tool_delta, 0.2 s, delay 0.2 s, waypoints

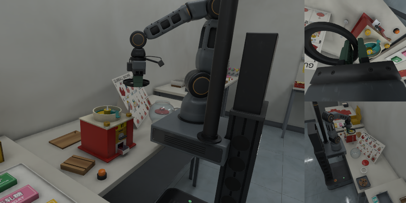R -55 179 868, 1 100 1, 20 0 -98, 16. Base. Camera 464, 2 29 96, 100 -5 0

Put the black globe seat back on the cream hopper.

R414564520499498500484 B500500500
